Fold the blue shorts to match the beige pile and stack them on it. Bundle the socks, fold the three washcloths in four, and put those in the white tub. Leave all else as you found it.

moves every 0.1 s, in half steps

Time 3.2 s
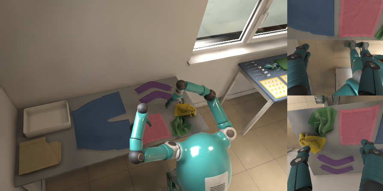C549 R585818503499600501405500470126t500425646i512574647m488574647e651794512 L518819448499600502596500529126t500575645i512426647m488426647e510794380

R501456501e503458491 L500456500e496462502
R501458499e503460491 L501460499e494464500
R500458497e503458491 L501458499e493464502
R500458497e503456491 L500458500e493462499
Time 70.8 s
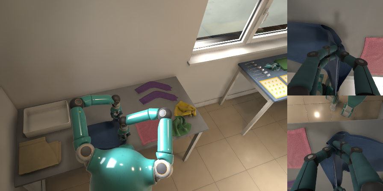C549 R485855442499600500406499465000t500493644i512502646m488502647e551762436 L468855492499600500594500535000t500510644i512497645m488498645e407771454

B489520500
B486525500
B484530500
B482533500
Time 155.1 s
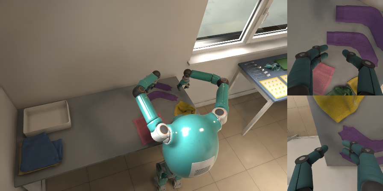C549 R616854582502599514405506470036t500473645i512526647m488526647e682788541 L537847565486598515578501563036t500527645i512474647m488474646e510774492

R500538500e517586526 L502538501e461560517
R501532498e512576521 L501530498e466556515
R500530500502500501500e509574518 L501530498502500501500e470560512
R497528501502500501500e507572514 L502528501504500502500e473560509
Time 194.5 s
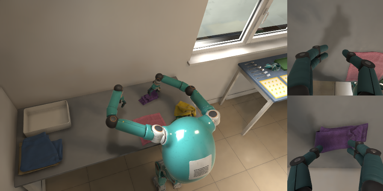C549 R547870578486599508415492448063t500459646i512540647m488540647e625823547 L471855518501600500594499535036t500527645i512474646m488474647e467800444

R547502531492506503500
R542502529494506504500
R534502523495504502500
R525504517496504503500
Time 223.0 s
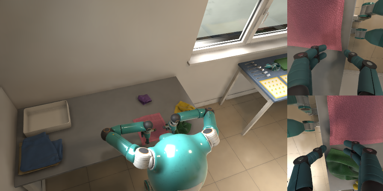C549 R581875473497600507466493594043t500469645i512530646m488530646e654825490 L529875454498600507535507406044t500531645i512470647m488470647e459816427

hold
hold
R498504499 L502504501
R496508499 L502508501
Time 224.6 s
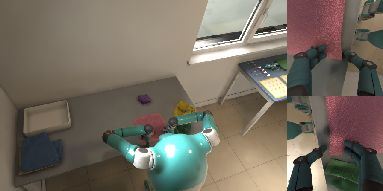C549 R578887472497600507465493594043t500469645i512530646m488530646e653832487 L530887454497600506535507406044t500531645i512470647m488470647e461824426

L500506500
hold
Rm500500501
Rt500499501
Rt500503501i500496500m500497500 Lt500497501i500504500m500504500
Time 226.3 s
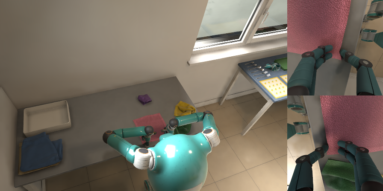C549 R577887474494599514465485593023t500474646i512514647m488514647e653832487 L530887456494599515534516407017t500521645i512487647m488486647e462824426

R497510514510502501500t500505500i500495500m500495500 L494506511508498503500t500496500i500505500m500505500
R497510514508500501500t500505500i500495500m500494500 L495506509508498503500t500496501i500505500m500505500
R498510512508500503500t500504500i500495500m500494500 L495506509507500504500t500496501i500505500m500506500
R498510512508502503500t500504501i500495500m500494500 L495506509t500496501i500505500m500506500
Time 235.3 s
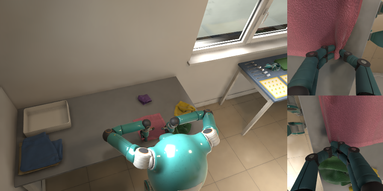C549 R577880477492598521466478592000t500496643i512497645m488495645e652829489 L528887463499600503534504406010t500519646i512492648m488491647e462821428

L500506500i500502499m500507499
Li500504498m500503499
Lt500485495i500512495m500511495
Lt500475488i500520490m500519490
Lt500467482i500525485m500524486
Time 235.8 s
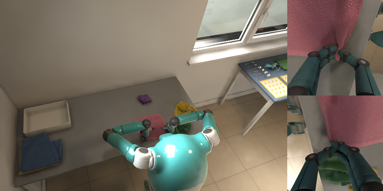C549 R577880477492598521466478592000t500496643i512497645m488495645e652829489 L528887463499600503534504406001t500515645i512498646m488497645e462821428

Lt500472484i500522487m500521488
hold
Li500521488
hold
R499498502 L498502499
R498492506499500497500 L497494501
R497486509495500496500 L497486503498500499500
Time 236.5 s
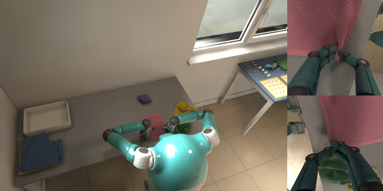C549 R576878478493598520466479592000t500496643i512497645m488495645e652829489 L527886464499600503534503406000t500515644i512498646m488498645e462821428

R494478513491500497500 L495476509496500499500m500520489
R493474521489500496500 L493468515496500499500
R490470528487500496500 L492464518496500499500
R488472534485500495500 L490466522494500498500
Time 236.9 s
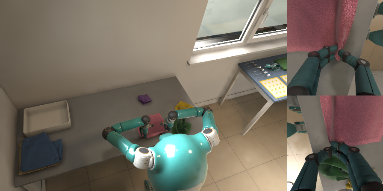C549 R575873482496599512466487593000t500496643i512497645m488495645e650825491 L526880466500600501534501406000t500515644i512498646m488498645e461817429

R485474537485500495500 L489470526492500497500
R485476539487500496500 L490472530492500497500
R484480541489500496500e484476511 L489476532492500497500
R486484542491500497500 L487480533492500497500
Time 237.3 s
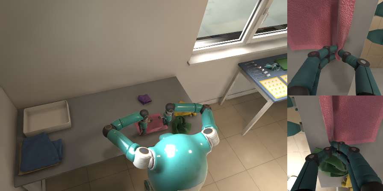C549 R572868491499600501465499594000t500496643i512497645m488495645e647820494 L523873473502600495534494406000t500515644i512498645m488498645e462813432

R485490544491500497500 L487488533494500498500
R483496543489500496500 L487494533494500498500
R483502543489500496500 L487500533492500497500
R485506545491500495500 L487504533492500497500
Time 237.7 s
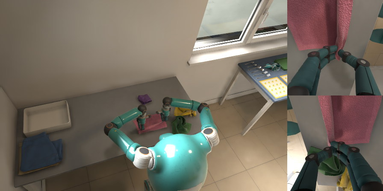C549 R568867500502600493465508593000t500496643i512497645m488495644e642817495 L521872480504599489534489407000t500515644i512498645m488498645e464811434

R485512545493500496500 L487506532494500498500
R485516544492500497500 L487508532494500498500
R486516542491500497500 L487510532494500498500
R487520540491502497500 L488514530492500497500
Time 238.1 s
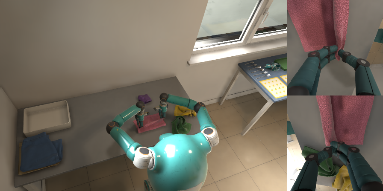C549 R565870509505599486466515593000t500496643i512497645m488495644e635817496 L518874487506599485534484407000t500515644i512498645m488498645e467812437

R485524537492500497500 L488516530492500497500
R488526536492500497500 L488520528494500498500
R489526532492500497500 L490520524494500498500
R491528527494500498500 L493520521494500498500
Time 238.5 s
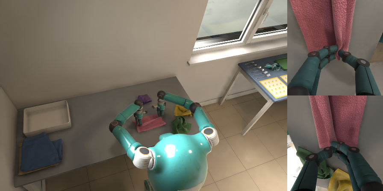C549 R562876516507598479466522591000t500496643i512497645m488495644e626818496 L516878493508598479534478408000t500515644i512498645m488498645e472813441

R493524521496500499500 L494516517496500499500
R496516513497500497500 L494512511497500501500
R497508508 L498508506
L499504502500500500500
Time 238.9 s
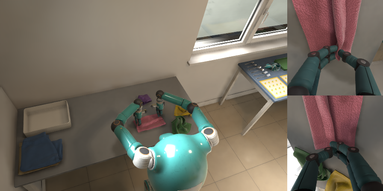C549 R561879519509597477467525591000t500498642i512494644m488494644e621818495 L515881495508597478534476409000t500515644i512498645m488498645e475814443

hold
hold
Rt500506496i500498497m500499497
hold
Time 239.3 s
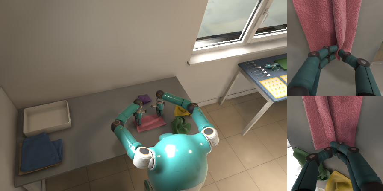C549 R561879519509597477467524591000t500498642i512496644m488497644e621818495 L515881495508597478534476409000t500515644i512498645m488498645e475814442

Rt500508496i500497497m500497497
Rt500514492i500490494m500490494
Rt500510494i500493496m500493496
R501500498502500501500t500499498i500503499m500503499
R500500494t500481502i500519502m500519503
R501500492503500503500t500471504i500532504m500533504
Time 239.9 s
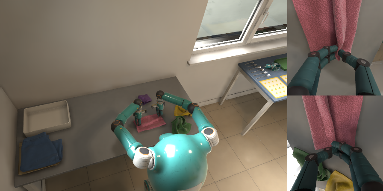C549 R561879518509597478467523591000t500497640i512500643m488500643e622819495 L515881495508597478534476409000t500515644i512498645m488498645e475814442

R501500492505500504500t500471505i500529504
R503498491508500503500t500481502i500521501m500520501
R504498489508500503500i500510500
R504500489508500503500
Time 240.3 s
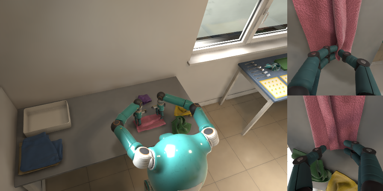C549 R562879517507598482466519592044t500469645i512530647m488530647e627820495 L515881495508597478534476409000t500515644i512498645m488498645e475814442

R501502490508500503500t500499500i500501500m500501500
R501500490508500503500t500501500
R504500489508500503500
R503502491508500503500m500499500
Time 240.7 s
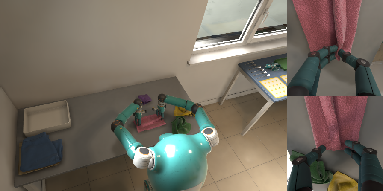C549 R562879514504599489466512593048t500467645i512532647m488532647e631820495 L515881495508597478534476409000t500515644i512498645m488498645e475814442

R503504491508500503500i500499500
R503506491508500503500
R503506492508500503500
R502506494
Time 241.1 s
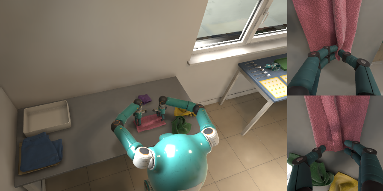C549 R563880513502600495466506594047t500467645i512532647m488532647e634822495 L515881495508597478534476409000t500515644i512498645m488498645e475814442

R501506496504500501500
hold
hold
hold
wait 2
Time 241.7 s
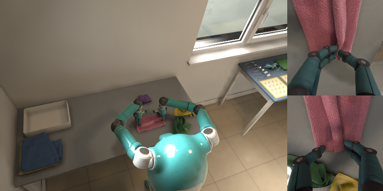C549 R563881512502600497466504594047t500467645i512531647m488532647e635822494 L515881495508597478534476409000t500515644i512498645m488498645e475814442

R498498499
hold
hold
hold
R500504500
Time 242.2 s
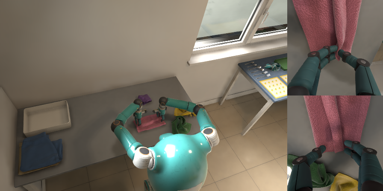C549 R563880512502600497466504594047t500467645i512531647m488532647e635822494 L515881495508597478534476409000t500515644i512498645m488498645e475814442

R500506500
R500508500
R499510502
R500514500e502498501
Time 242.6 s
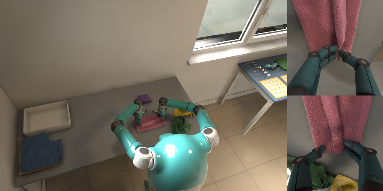C549 R563883512502600496466504594047t500467645i512531647m488532647e634823494 L515881495508597478534476409000t500515644i512498645m488498645e475814442

R502514501e502500501
R502512501
R500510500
R500508500
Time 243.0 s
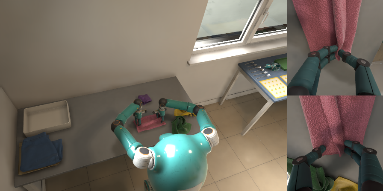C549 R563885512502600497466504594047t500467645i512531647m488532647e634823494 L515881495508597478534476409000t500515644i512498645m488498645e475814442

R500508500
hold
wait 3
R499500502t500504501i500494500m500494500
R499500504
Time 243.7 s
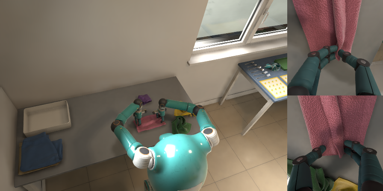C549 R563886512502600497466504594045t500468645i512530647m488530647e634824494 L515881495508597478534476409000t500515644i512498645m488498645e475814442

R498500506t500504500i500494499m500494499
R498500506t500505500i500494500m500494500
R498500506t500506500i500494500m500494500
R498500506i500495500m500495500
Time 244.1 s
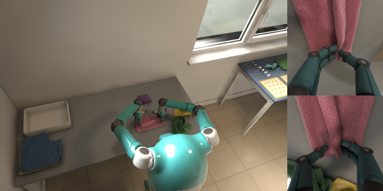C549 R563886513502600496466504594032t500474646i512523647m488523647e634824494 L515881495508597478534476409000t500515644i512498645m488498645e475814442

R498500506t500505500i500494500m500494500
R498500506t500506500i500494500m500494500
R498500506t500506500i500494500m500495500
R497500508t500506500i500494500m500494500
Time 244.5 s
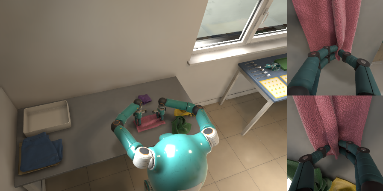C549 R562886515502600496466504594019t500480646i512516647m488516647e633823494 L515881495508597478534476409000t500515644i512498645m488498645e475814442

R497500508t500506500i500494500m500494500
R498500506t500506500i500494500m500494500
R499500504t500506500i500494500m500494500
R498500506t500507499i500494499m500494499
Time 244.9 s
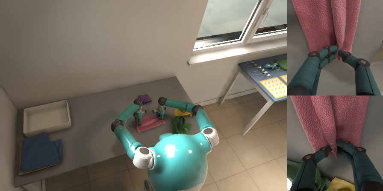C549 R562886516502600496466504594007t500486646i512510647m488511647e632823494 L515881495508597478534476409000t500515644i512498645m488498645e475814442

R498500506t500507499i500493499m500493499
R498500506t500503499i500493499m500493499
Ri500493499
Ri500493499m500493499
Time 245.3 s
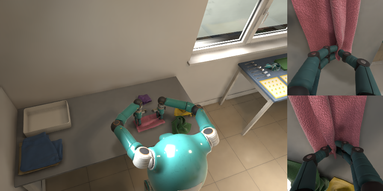C549 R561886517502600497466504594004t500485647i512506648m488507648e631823494 L515881495508597478534476409000t500515644i512498645m488498645e475814442

Rt500511496i500493497m500494497
Rt500523490i500485492m500485493
Rt500533482i500477486m500478487
Rt500534479i500475485m500475485
hold
R502502501
hold
hold
Rt500533480
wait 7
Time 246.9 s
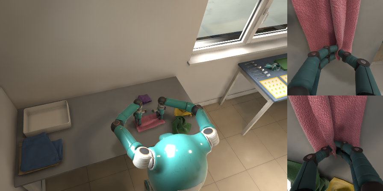C549 R562886517502600497466504594001t500487647i512505647m488506647e632823494 L515881495508597478534476409000t500515644i512498645m488498645e475814442

R499500504498500499500 L499500502
R498500506 L499502504
R499498510496500499500 L500504506
R498498512494500498500 L500504506
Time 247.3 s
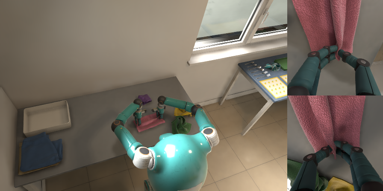C549 R562886518503600494466506594001t500487647i512505647m488505647e630823494 L515881495508597478534476409000t500515644i512498645m488498645e476815443

R497496516492500497500 L498504506
R496496518492498497500m500476486 L497506508
R498496518492500497500 L497506508
R499498516492500497500 L499504508
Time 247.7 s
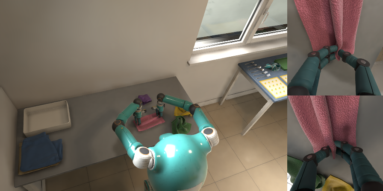C549 R561885522504599488466513593001t500487647i512505647m488505647e626821495 L514882497508597478534476409000t500515644i512498645m488498645e477815444

R497496516492500497500 L497504508
R497496514494500498500 L498504506
R499498510496500499500 L498504506
R499498508496500499500 L499504504
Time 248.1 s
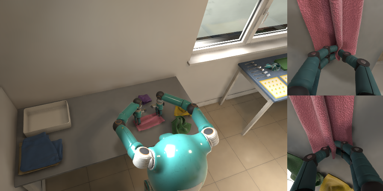C549 R561884524506599484466517592001t500487647i512505647m488505647e621820495 L514883498508597478534476409000t500515644i512498645m488498645e478815444

hold
hold
hold
R499500502504500501500t500529483i500480488m500480489 L499500502504500501500t500476487i500517490m500515491
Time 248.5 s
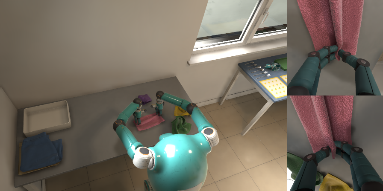C549 R560884525506598484466517592001t500487647i512505647m488505647e620820495 L514883499508597478534477409000t500515644i512498645m488498645e478815444

R498500506509500503500t500511492i500497495m500497495 L498500506509500503500t500491495i500499497m500498498
R497498508511500504500t500490498i500518499m500517499 L498498506511500504500t500509500i500479501m500479501
R500498506509500503500t500482499i500523500m500523500 L498498506511500504500t500517501i500473501m500476502
R498498506509500503500t500479501i500525501m500525501 L498500506511500504500t500519502i500474501m500473502
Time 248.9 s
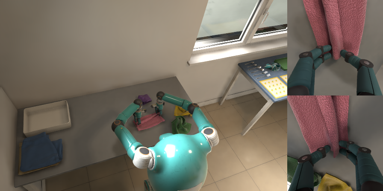C549 R560884526503600491466509593029t500476645i512522646m488522646e623820495 L514883500505599486534485407030t500525645i512478646m488479646e476815443

R498500506509500503500t500488501i500514501m500513501 L500500506511502504500t500511502i500486501m500486501
R498500506509500503500t500496500i500505500 L500500506511500504500t500503500i500496500m500494500
R498500506511500504500m500499500 L498500506511500504500
R498500506511500504500t500501500i500499500m500499500 L498500506511500504500t500499500i500501500m500501500
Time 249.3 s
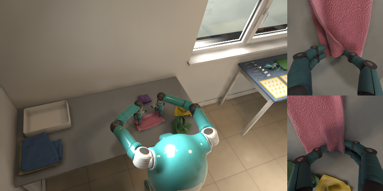C549 R559884528501600499465501594045t500468645i512531647m488530647e626820495 L513883502502600495534494406045t500531645i512469646m488469647e474814442

R496500505509500505500 L498498506511500504500
R496498505509500505500 L498500506511500504500
R498498506509500503500 L498500506511500504500
L499500504508500503500
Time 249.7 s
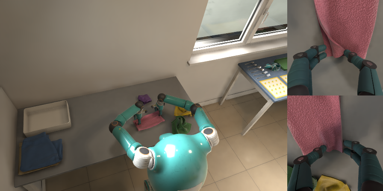C549 R559883529498600505466494594044t500469645i512530647m488530647e628821495 L513883503499600502535502406044t500531646i512470646m488470647e472814440

R499500502502500501500
hold
hold
R499500502504500501500 L501500504502500501500
R496500505506500502500 L499500510506500502500
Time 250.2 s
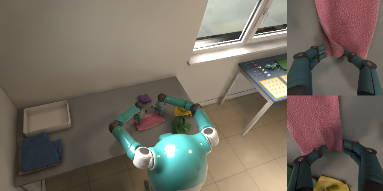C549 R558883530497600507466492594044t500469645i512530647m488530647e629821495 L513883503499600504535504406044t500531646i512470646m488470647e472814440

R494500511509500503500 L497500514511500504500
R491500514511500504500 L496498518513500504500
R492500516513500504500 L493500521515500507500
R490500516515500505500e506494502 L494500523516500508500
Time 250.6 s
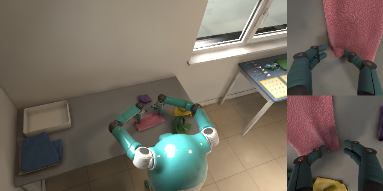C549 R557883532495599515466484593044t500469645i512530647m488530647e629821495 L512883507495599513534514407044t500531646i512470646m488470647e471814440

R489498520513500504500 L496500524515500505500
R489496521511500504500 L494498525511502504500
R489500521509500503500 L494500525508500503500
R489500521507500504500 L494500525506500502500
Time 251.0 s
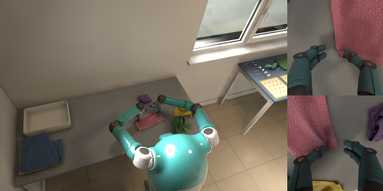C549 R554883537492597524467475591044t500469645i512530647m488530647e629820495 L510883513492597522534523409044t500531646i512470646m488470647e472814441

R488498523506498502500 L494500525506500502500
R488498523506498502500 L494498525
R489498521506500502500 L494496525504500501500
R493494521508500503500 L494492523504500501500
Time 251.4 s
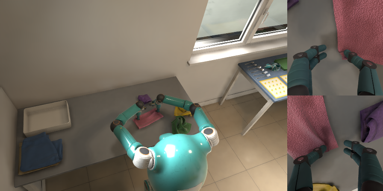C549 R552883541490596527467471590044t500469645i512530647m488530647e626820495 L509883518491597524533526409044t500531646i512470646m488470647e474813442

R495486515 L496486518
R497480509504500501500 L496478511
R498476506504502501500 L497476508
R499478502 L498478506
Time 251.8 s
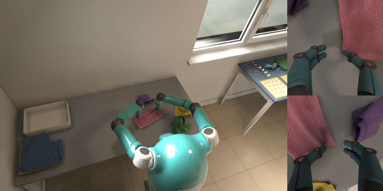C549 R551879544489595531467467589044t500469645i512530647m488530647e626818496 L508879521490596525533527410044t500531646i512470646m488470647e475811443

R499482502502500501500 L499484504
R500488500 L499488502
R500494500 L500494500
hold
